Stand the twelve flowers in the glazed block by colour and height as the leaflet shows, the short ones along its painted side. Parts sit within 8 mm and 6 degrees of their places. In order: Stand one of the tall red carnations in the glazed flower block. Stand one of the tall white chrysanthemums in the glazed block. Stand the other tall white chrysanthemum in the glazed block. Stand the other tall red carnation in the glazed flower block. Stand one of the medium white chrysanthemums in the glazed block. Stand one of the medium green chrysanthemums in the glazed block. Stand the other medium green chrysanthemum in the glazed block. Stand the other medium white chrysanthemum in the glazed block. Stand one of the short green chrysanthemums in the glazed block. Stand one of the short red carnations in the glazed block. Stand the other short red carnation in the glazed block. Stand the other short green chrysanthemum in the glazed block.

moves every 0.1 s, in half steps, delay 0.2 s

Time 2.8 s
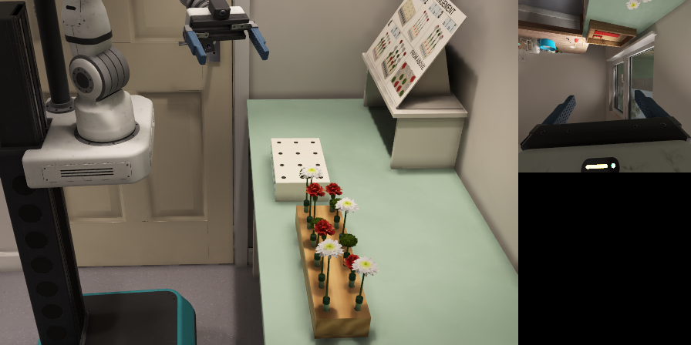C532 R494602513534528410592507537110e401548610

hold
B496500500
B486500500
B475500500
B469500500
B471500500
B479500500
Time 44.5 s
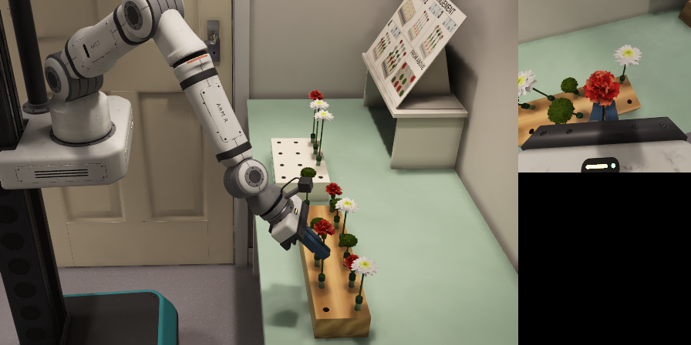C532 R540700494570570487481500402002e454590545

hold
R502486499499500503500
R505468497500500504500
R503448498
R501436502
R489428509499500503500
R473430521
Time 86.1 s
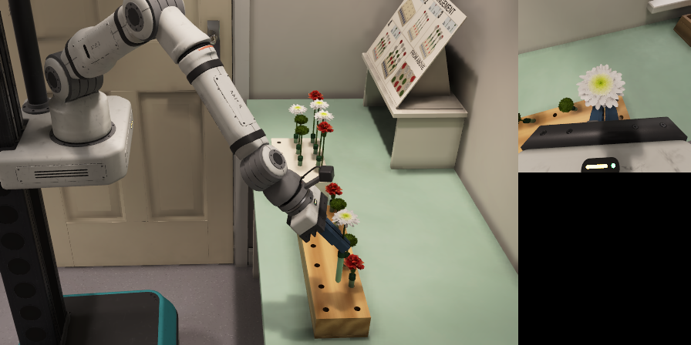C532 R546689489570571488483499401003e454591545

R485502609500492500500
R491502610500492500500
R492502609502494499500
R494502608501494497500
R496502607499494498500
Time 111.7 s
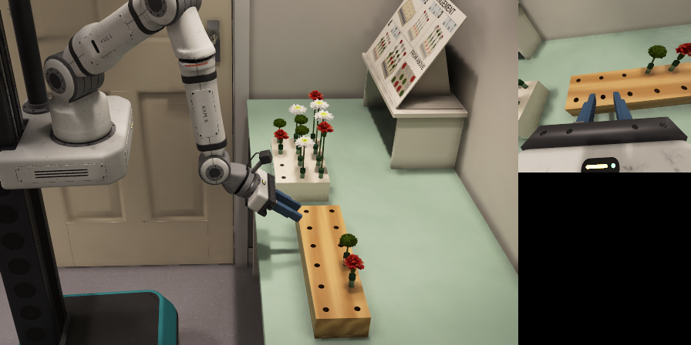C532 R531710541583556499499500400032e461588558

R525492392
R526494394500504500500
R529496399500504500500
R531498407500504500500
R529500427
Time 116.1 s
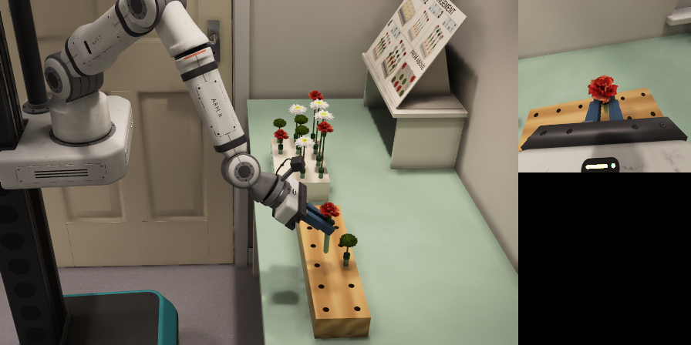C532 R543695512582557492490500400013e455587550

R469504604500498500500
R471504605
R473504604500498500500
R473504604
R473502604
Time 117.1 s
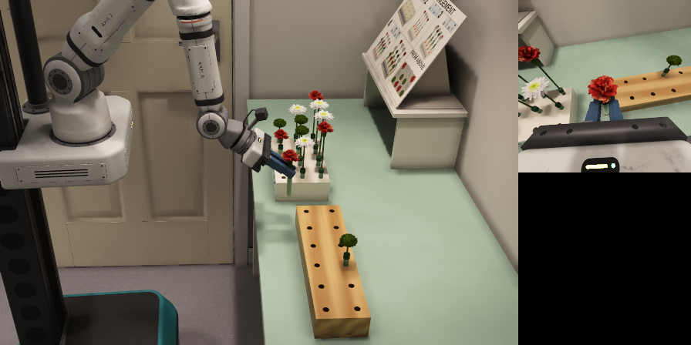C532 R527697569582557493492500400013e458573579

R485506609
R493508606499498498500
R503510603
R512512595
R514514575
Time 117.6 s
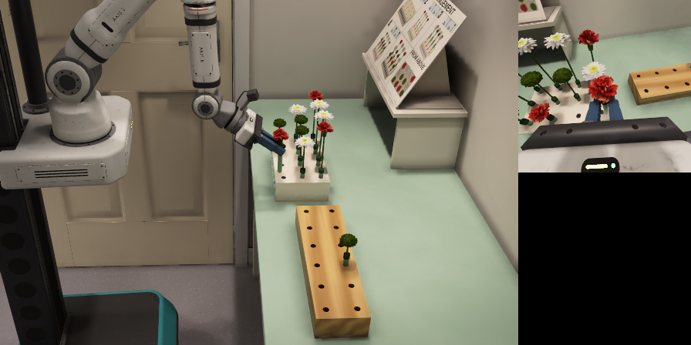C532 R523698598582556493493499400013e462573600

R513514553
R509514532
R507510519
R505504509
hold
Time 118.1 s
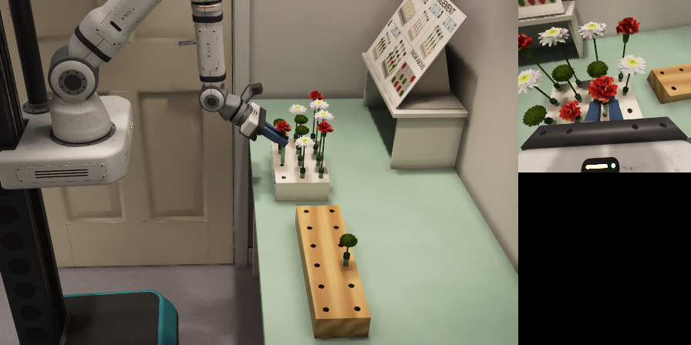C532 R526702614582556493493499400013e465577615

hold
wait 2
R497506499
R495514499503500501500
R495520499
R497526499
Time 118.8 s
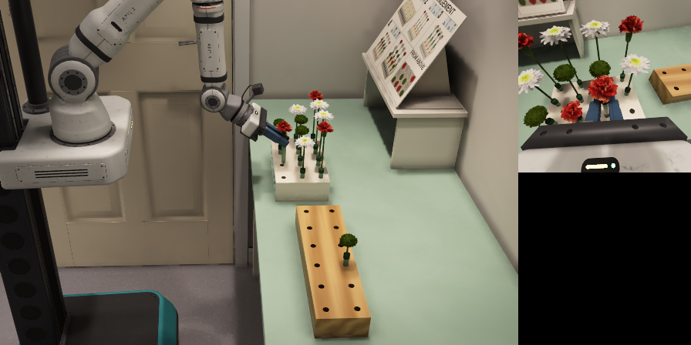C532 R527703615582556494493499400013e466578616

R500540500
R500554500
R500548500
R500534500
R500516500
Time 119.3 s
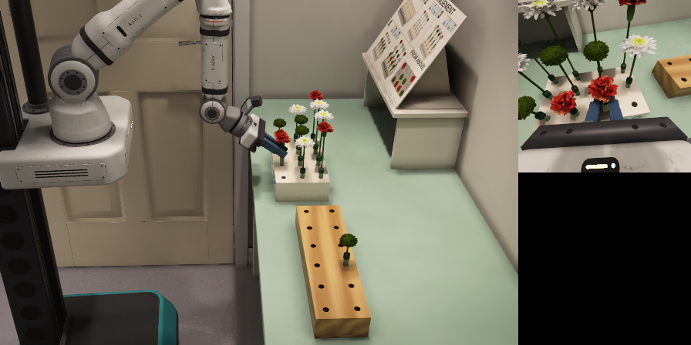C532 R526713615582557494493500400013e473586617

hold
R500500500
hold
R500500500500500500519
hold
hold
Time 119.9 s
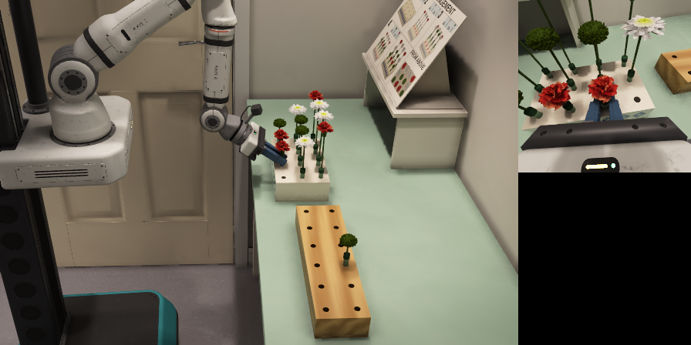C532 R526717615582556494493500400013e476591618

hold
hold
hold
R487490501
R470480501
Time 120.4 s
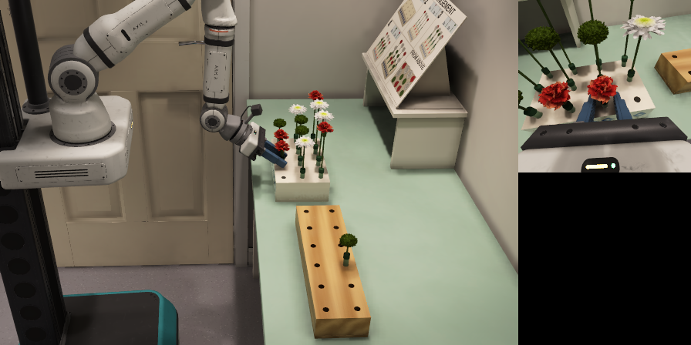C532 R526717615582556494493500400032e476591618

R457472502
R452474498500502500500
R458494472499504503500
R469516439500504507500
R492518412501504506500
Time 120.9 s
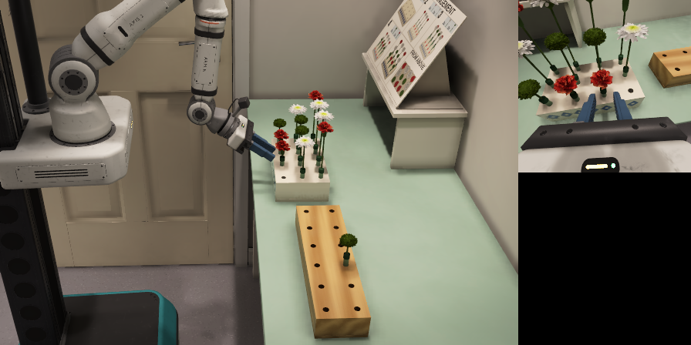C532 R517712614582557494492500400032e472586619

R513508400500504504500
R522498396499504503500
R527494396
R530490397500502500500
R530488397500504500500
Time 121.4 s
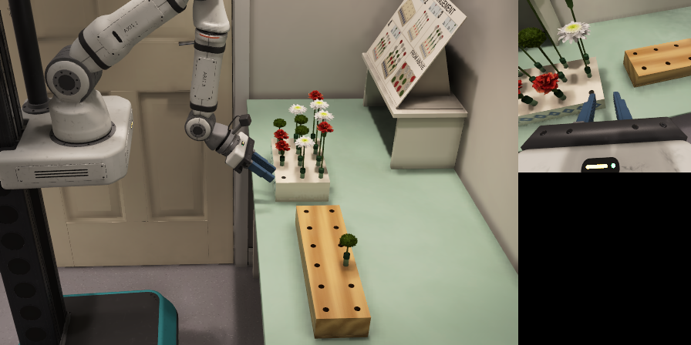C532 R517714589579560491488500401032e474586597

R531488398501504502500
R531490398
R532490397498502501500
R533488399498504501500
R532488400500504500500
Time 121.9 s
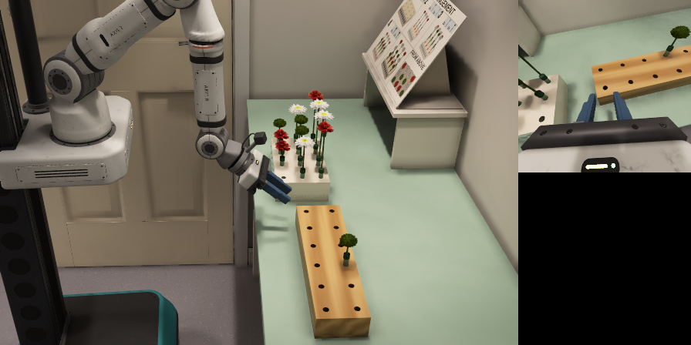C532 R526712561579561490486501401032e467584575

R532490400500504500500
R533492399
R534492401501504502500
R536494404
R537498413
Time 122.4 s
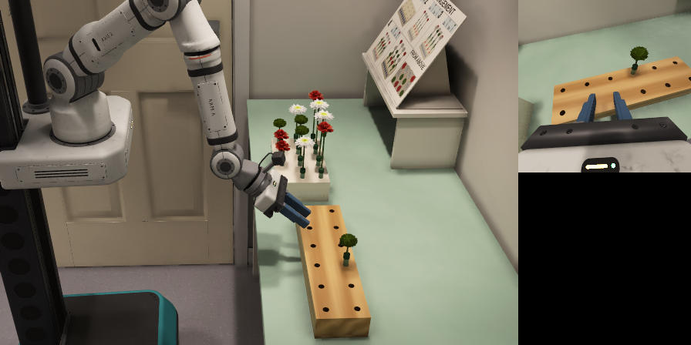C532 R535709534578561487484500401032e462586561

R532502432500502500500
R525504452
R518502471
R513504483
R507502491
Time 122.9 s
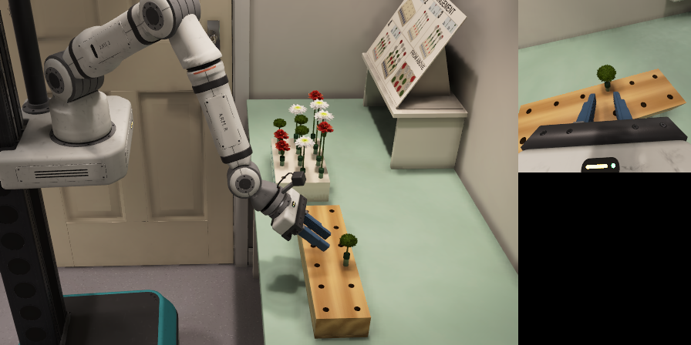C532 R544709515578562486482501402032e461592552

R502500499
hold
hold
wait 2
R515508498498500501500
R530520496
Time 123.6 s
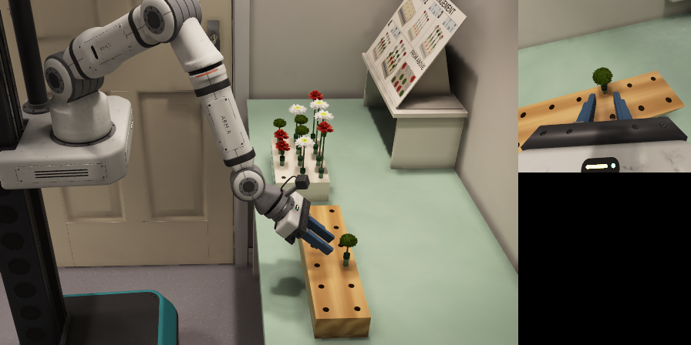C532 R545710514578562486482501402032e462594551

R541530494
R542532492
R534526494
R521518497
R511508498
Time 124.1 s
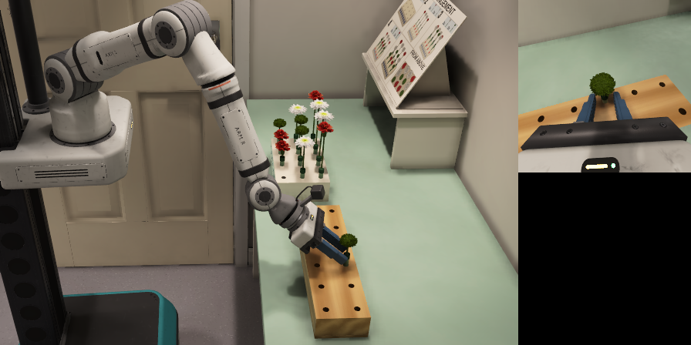C532 R554716512577562486482500402032e467601550

hold
hold
hold
R500498500500500500468
hold
hold
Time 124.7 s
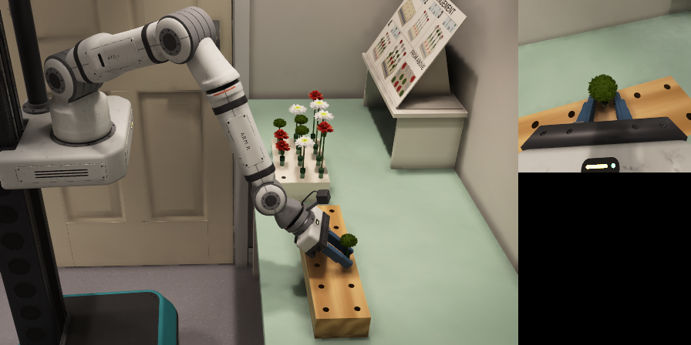C532 R556718512577562486482500402032e469605550

hold
hold
hold
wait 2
R499484498
R500464500
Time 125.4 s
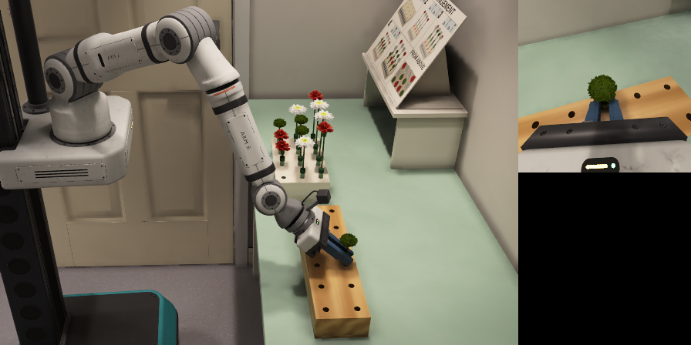C532 R556718512577562486482500402013e468604550

R500446500
R498438504
R491432517
R484432535500498500500
R472448563500496500500
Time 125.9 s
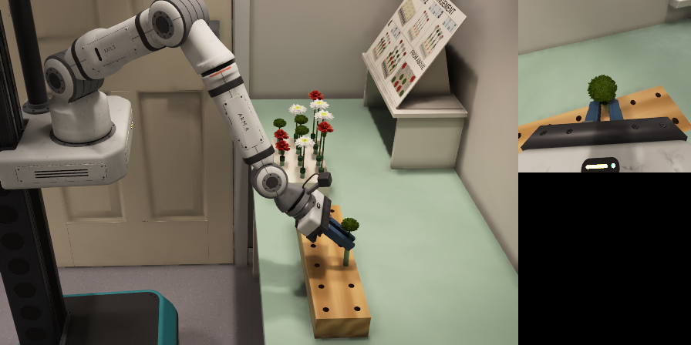C532 R556706512577562486482500402013e465597553

R460470586499494498500
R457486597499492498500
R456494598500492500500
R454500599502492499500
R455504601501492497500
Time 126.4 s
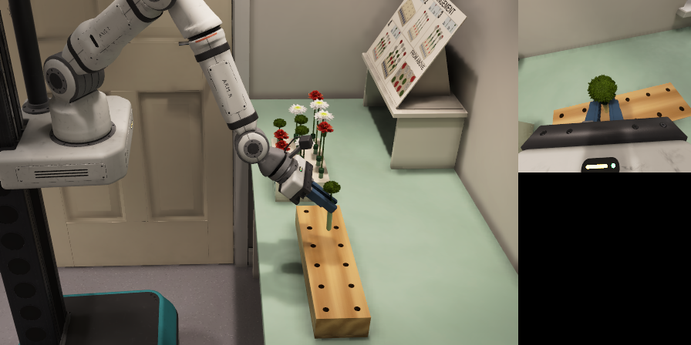C532 R546696533578561489486499401013e459582563

R457504600499492498500
R457506600500492500500
R457506600502492499500
R457508600501492497500
R461510602499492498500
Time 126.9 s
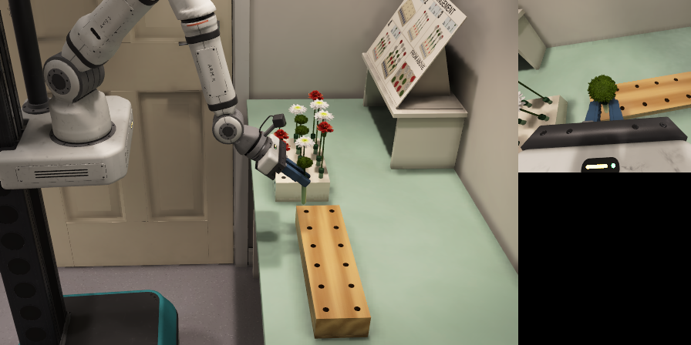C532 R534697560580560494493499400013e458575575

R465510602500492500500
R476512600502494499500
R484514595501494497500
R495514577
R502512555
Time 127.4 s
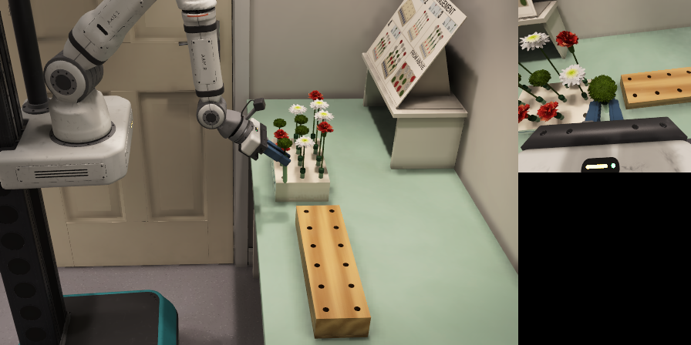C532 R525699587581559499499500400013e461573589

R506510534502498499500
R505508520
R502506511
hold
hold
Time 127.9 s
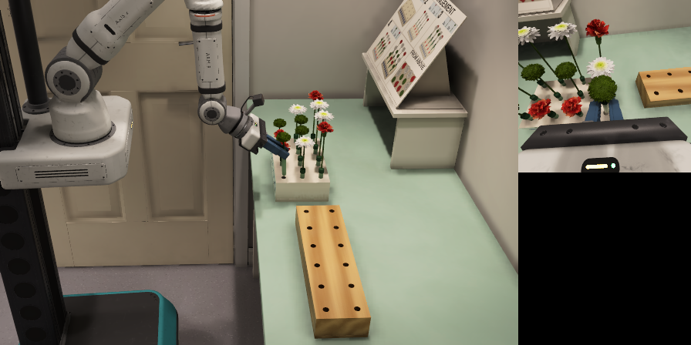C532 R526702599581558501501500400013e465576599

hold
hold
R502506499
R502514499
R500520500
R498526501
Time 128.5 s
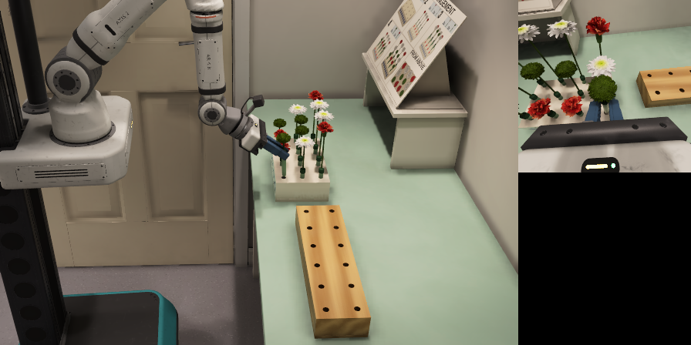C532 R526703599581558501501500400013e466577599

R500542500499500503500
R504554500500500507500
R504548500500500507500
R502534499500500504500
hold
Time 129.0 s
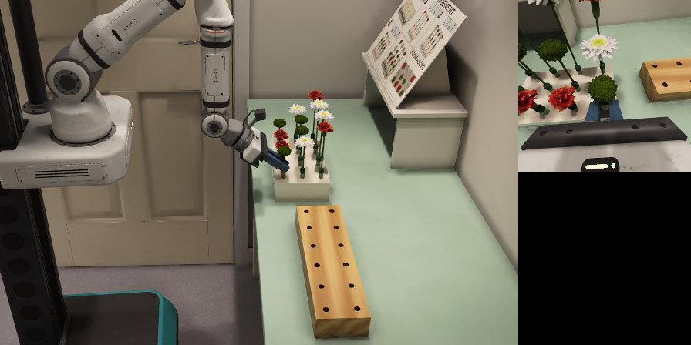C532 R526714599579561501501500400013e473585599

R500504500
hold
R500500500
R500500500500500500519
hold
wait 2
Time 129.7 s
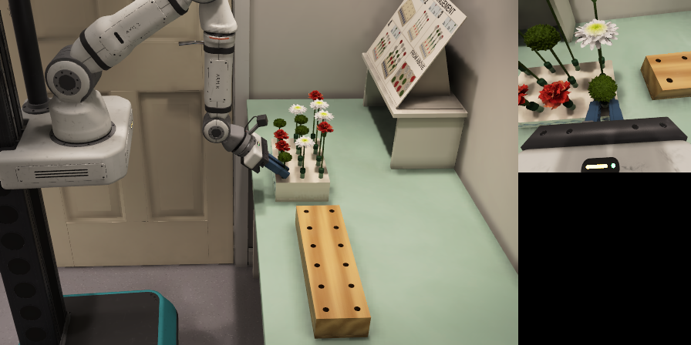C532 R526717599579562501501500400013e476588599

hold
hold
hold
hold
R487490498
R474478499
